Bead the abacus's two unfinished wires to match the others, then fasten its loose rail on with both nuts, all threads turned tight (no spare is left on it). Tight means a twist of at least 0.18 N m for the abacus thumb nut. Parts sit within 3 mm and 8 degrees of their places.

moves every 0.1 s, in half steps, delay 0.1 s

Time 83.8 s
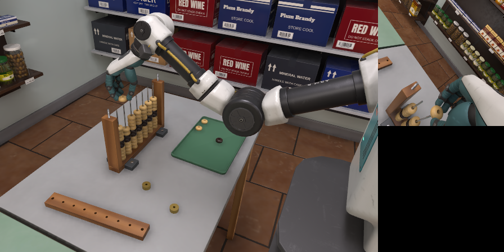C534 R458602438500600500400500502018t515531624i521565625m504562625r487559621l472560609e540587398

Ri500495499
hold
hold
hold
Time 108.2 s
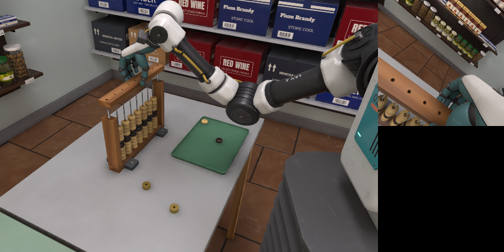C534 R464596454500600500408500539034t515523624i521572625m504572625r487572622l472569610e546598428

R502500498
R501504496
R501508496
R501508496
R502508498
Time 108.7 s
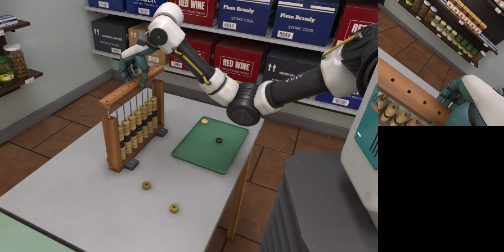C534 R464598454500600500408500539034t515523624i521572625m504572625r487572622l472569610e547599427

R502510498
R502508498
R502508498
R502506498
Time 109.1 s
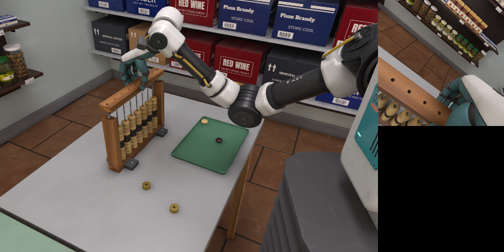C534 R464600454500600500408500539034t515523624i521572625m504572625r487572622l472569610e548600427

R502508498
R502508498
R502508498
R502508498
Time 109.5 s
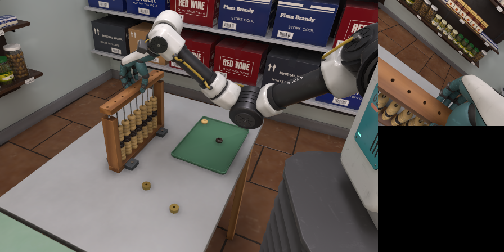C534 R464603454500600500408500539034t515523624i521572625m504572625r487572622l472569610e549601427

R502508498
R501508496
R501506496
R502506498
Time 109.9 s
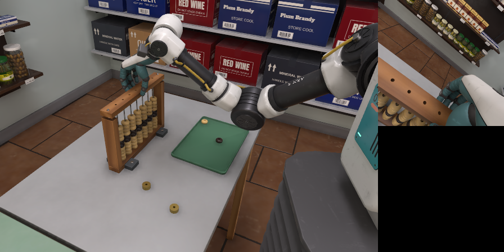C534 R464605454500600500408500539034t515523624i521572625m504572625r487572622l472569610e550602427

R502506498
R504504497
hold
R502500498
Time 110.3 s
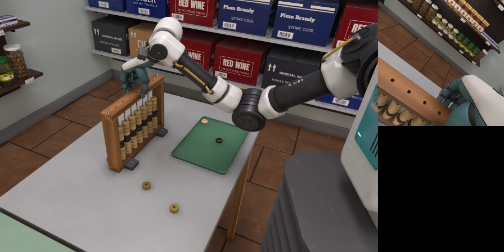C534 R464607454500600500408500539034t515523624i521572625m504572625r487572622l472569610e551603426

hold
Rt501528491i500485496m499492498r500494498
R502496498
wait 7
Rt500526492i500487497m501493498r501495499
Rt500512498i500494499m500497500r500498499
Rt500499500i500501500m500501500r500501500
Rt500497500i500503500m500503500r500503500l500503500
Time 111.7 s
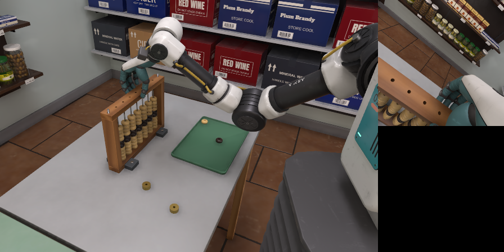C534 R464607454500600500408500539036t515521624i521572625m503572626r487572621l472569610e551602427

Rt500496500i500504500m500505500r500504500l500505500
Rt500492500i500508500m500507500r500508500l500513500
Rt500494500i500505500m500505500r500506500
Rt500497500
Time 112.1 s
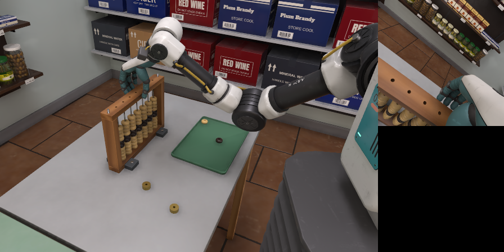C534 R464607454500600500408500539048t515515624i522578625m503578626r487578621l472578610e551602426

hold
R502488498m501500500
R502478498
R502458498
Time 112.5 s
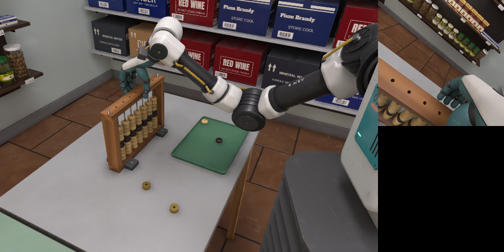C534 R464605454500600500408500539051t515514624i522580625m504580626r487580621l472582610e550602427

R501442496
R502438498
R502450498
R502470498
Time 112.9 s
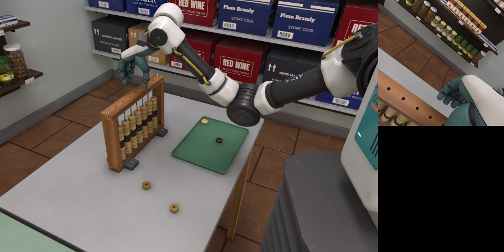C534 R464596453500600500408500539051t515514624i522580625m504580626r487580621l472582610e546598427

R502484498
hold
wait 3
Rt500496501i500505501m500502500r501497500
Rt500488501i501513501m500510501r501481492l502490499
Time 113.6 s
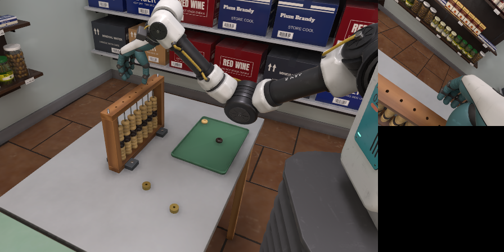C534 R464594453500600500408500539051t515514624i522580625m504580626r487580621l472582610e545597427

Rt500480500i502522500m501519501r502464473l505469489
Rt500479498i502520498m502522500r502466455l506459468
Rm502517498r502481456l504471455
Rr501495476l502489463
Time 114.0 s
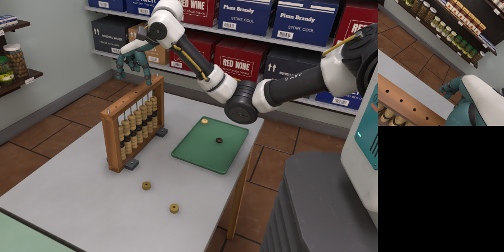C534 R464594454500600500408500539090t515494625i523602626m505598627r489544594l477550597e545597427

Rm500503499l500499482
Rr500500498l500500495
R505498493502498500500t500507501i500491500m500491500r500501496l500500498
R511498480502492500500t500511501i500488500m500487500
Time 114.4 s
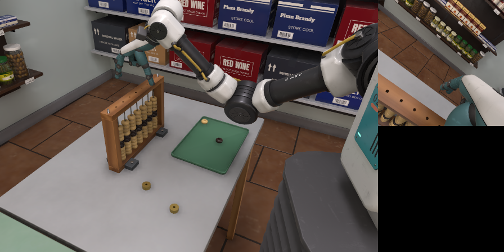C534 R464594453500600500408500539096t515488623i524604625m506606625r490539569l478538561e545597427

R518500461500486500500t500514501i500488500m500487500
R531500437500476500500t500512500i500488500m500487500
R542504417500468500500t500512500i500487500m500488500
R550508404500462500500t500513500i500488500m500488500
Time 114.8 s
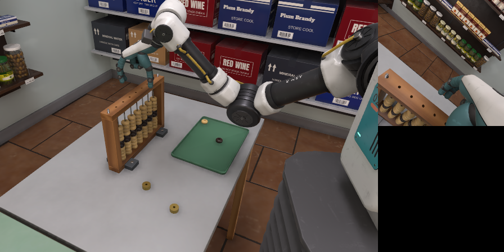C534 R468595445500600501404500529068t515505624i524587625m506589625r490540566l478539559e549602426

R550514400500460500500t500512500i500488500m500488500
R548524402498458500500t500511500i500493500m500488500
R547534406498458498500t500508500i500495500m500495500
R543546411498458498500t500502500i500497500m500496500
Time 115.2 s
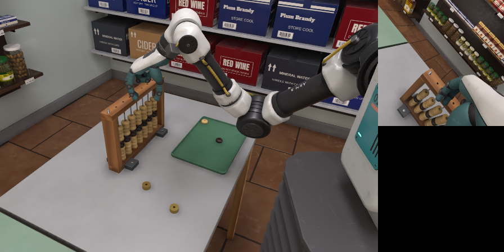C534 R476598429499600501400499506042t515517625i524574625m506575625r490540566l478539559e555607423

R542556415500458500500i501500500m501500500
R540568417500458500500t501507498i500496499m500495499r500500499l501501499
R539574421500458500500t500502500i500499500m500499500r500500501l501501500
R537576422500458498500t501511498i499494499m500495499r500500499l500501499
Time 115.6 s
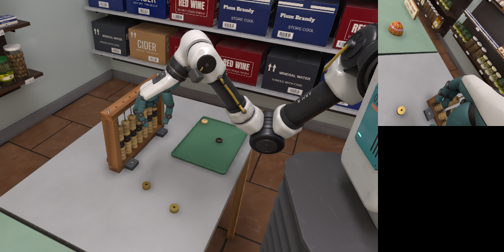C534 R486611411500600501403500475032t515524624i524571625m506570625r490540566l479539559e566618413

R537576424500460500500t499500500i500501500m500500501r500500501l500500501
R537576424498460500500t499498501m500501501
R538578426500460500500t499495501
R536578428500458500500i500501501
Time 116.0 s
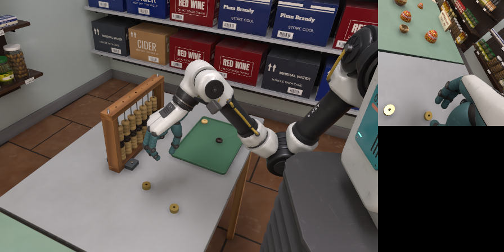C534 R493626397500600500414500449031t515525624i524571625m506570625r490540566l479539560e576625399

R533582435500458500500
R525584450500460500500
R515580467500466500500
R508566483500474498500
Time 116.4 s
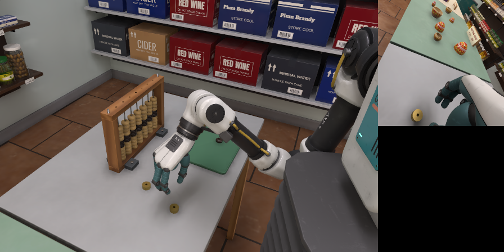C534 R498642386500600501430500428033t515523624i524571626m506571626r490540567l479539560e583627388

R503544493500482500500
R502522498
hold
hold
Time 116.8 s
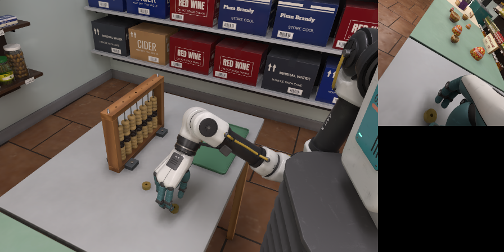C534 R499651385500600501439500421033t515523624i524571626m506571626r490540567l479539560e584627389

R500496498
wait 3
R498498500
hold
hold
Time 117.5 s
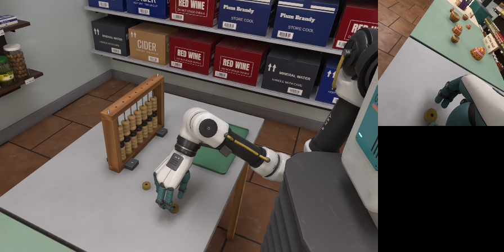C534 R499650385500600501438500421033t515523624i524571626m506571626r490540567l479539560e584627389

hold
R502510498
R502522498498500500500
R504532497
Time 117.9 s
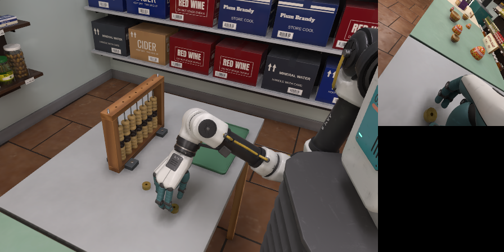C534 R499652385500600501438500421033t515523624i524571626m506571626r490540567l479539560e584627389

R502528498498500500500
R502518498
hold
hold
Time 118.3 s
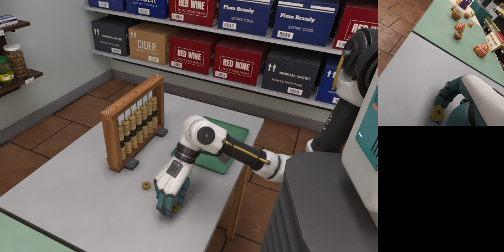C534 R499657385500600499438499421033t515523624i524571626m506571626r490540567l479539560e586628390

Rt500506500i500493500m500493500
Rt500502500i500497500m500498500r500500499
Rt501508499i500496499m500496499r500500498l500500499
Rt501514497i499494498m500494498r500500497l500500497
Rt501515496i499493498m500493497r500500497l501500497
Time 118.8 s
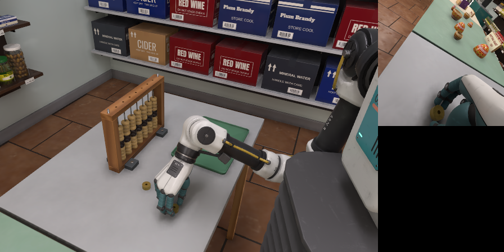C534 R499657385500600499438499421023t515528624i524566625m506566625r490540565l479539559e586628390

Rm500494498r500500497
Ri499494499m500494498r500500497l501501498
Rr500500497l501500498
Rr500500497l500500498
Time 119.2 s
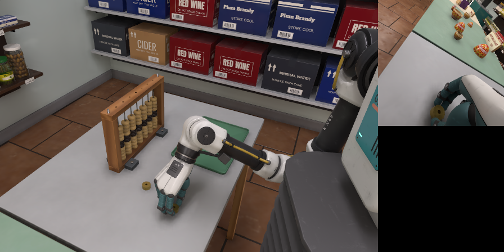C534 R499657385500600499438499421019t515531623i523565625m506565625r490540562l479540556e586628390

Rr500500497l500500498
R500488498
R500474498r500501497l500501498
R499448504
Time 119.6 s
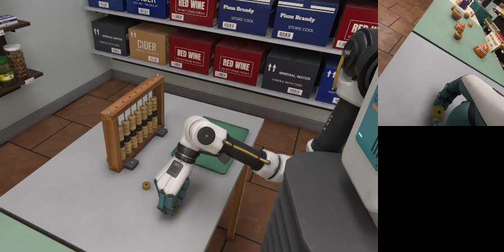C534 R499656385500600499438499421019t515531623i523565625m507565625r490540559l479540553e586628390

R496422517
R491406538502504500500t502511497r499501499l500501499
R487406561502506500500
R483414577500508498500
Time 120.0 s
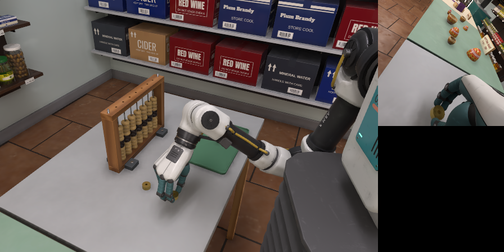C534 R498644388499600500438499422019t515531623i523565625m507565625r490541557l478541552e582627396

R482416584500508500500r500502499
R482416584500508500500
R482414584500508500500
R482414584500508500500
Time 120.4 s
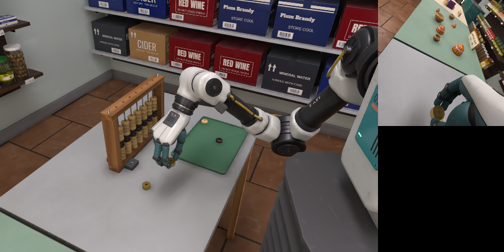C534 R495628404500600500434500425019t515531623i523565625m507565625r490543556l478542551e578617423

R482414584500510500500
R482416584500510500500
R482416586500508500500
R481420588500508500500
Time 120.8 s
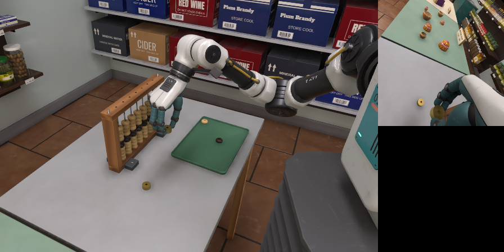C534 R491610423500600500429500430019t515531623i523565625m507565625r490543556l478542551e577594450

R479426590500508500500
R478436596500508500500
R479448602500508500500
R478464608500510500500
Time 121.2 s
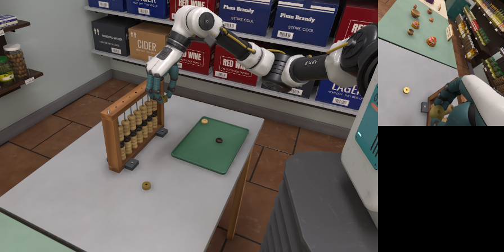C534 R487597441500600500425500433019t515531623i523565625m507565625r490543556l478542551e573582456

R476478611500510502500
R476488613500508502500
R476492615502508500500
R476494613502508500500
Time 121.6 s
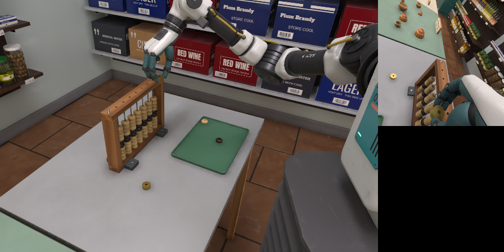C534 R482593460500600499422499438019t515531623i523565625m507565625r490543556l478542551e568579456

R477496606502508500500
R482504584502506500500
R490512554
R496516527t500510497
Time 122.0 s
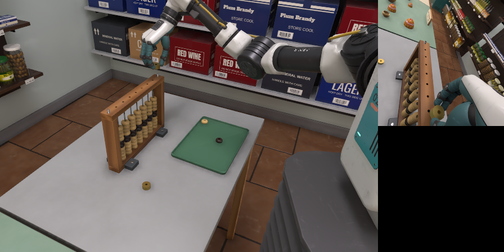C534 R478594483500600498419499442019t515531623i523565625m507565625r490543556l478542551e552572452

hold
hold
hold
hold
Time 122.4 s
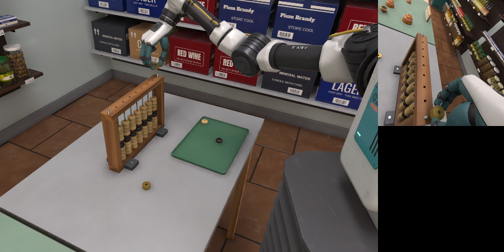C534 R477596485500600499419500442019t515531623i523564625m507565625r490543556l478542551e551571451

hold
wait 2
R505494495
hold
hold
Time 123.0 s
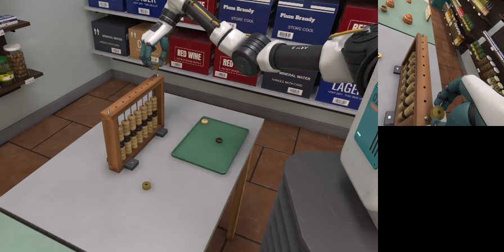C534 R477596485500600500419500442019t515531623i523564625m507565625r490543556l478542551e551571451

hold
R508508497500502500500
R512518496t502510497i500494498
R514526496
R510522497
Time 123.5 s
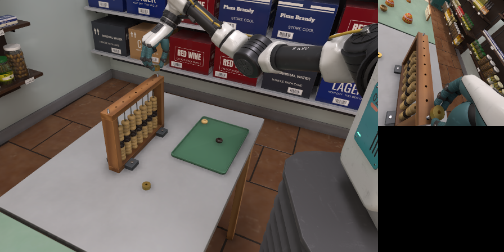C534 R478598485500600500418500443019t515530623i524564625m507565625r490543556l478542551e554574452

R506518497
R503514495
hold
hold
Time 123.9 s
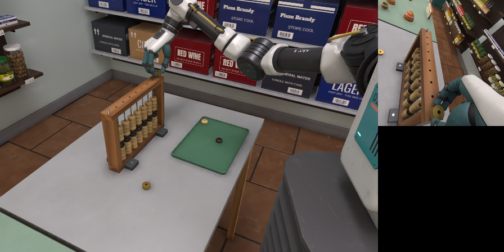C534 R479602485500600500418500443019t515530623i524564625m507564625r490543556l478542551e555575452

Rt502512497
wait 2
R504498497502516500500
R504498497502536500500
R504498499502564500500
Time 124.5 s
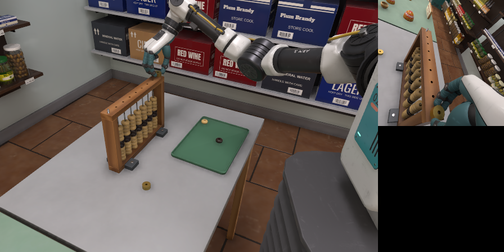C534 R479602485500600500417500445018t515530623i524564625m507564625r490543556l478542551e556576453

R504498497500582500500
R504498497500594500500
R501498496500598502500
R501498496500602502500
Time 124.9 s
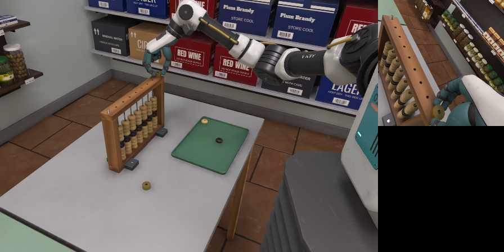C534 R479602485501600500400501498018t515531623i524564625m507565625r490543556l478542551e572582456

R501498496500608500500
R499498496500614500500
R499498496500620500500
R499498496502622498500
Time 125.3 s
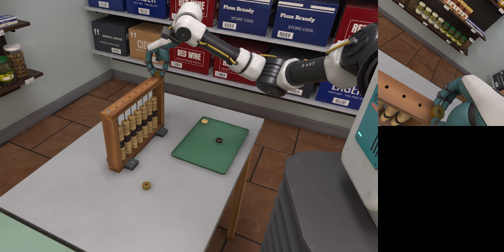C534 R479602485499600499423500564018t515531623i524564625m507564625r490543556l478542551e564593446

R499498496502624498500
R499498496502624498500t502510498
R499496496502604498500t501505499i499498499m500498499
R499496496502576498500t501500500i500501500m500501500
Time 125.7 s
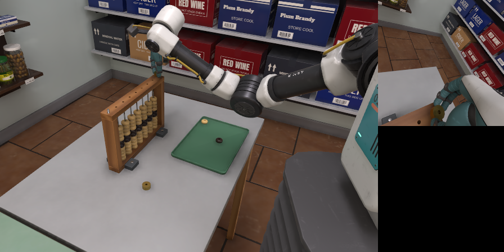C534 R479602484499600500493500600018t515530624i524564625m507564625r490543556l478542551e542593429

R502496498502530498500t501498500i500503500m500502500
R504494497500490500500i500502500
R504494499500444500500
R504496499500408500500
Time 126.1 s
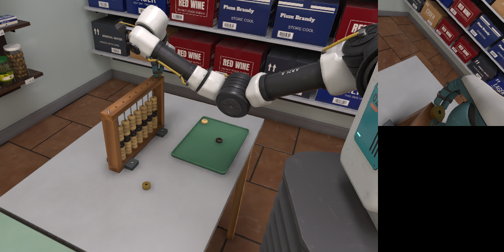C534 R478602484500600500511500599023t515529624i524566625m507566625r490543556l478542551e540592427

R506496499500386500500
R506494499500380500500i500499500
R504494499500378502500
R502494498498378502500
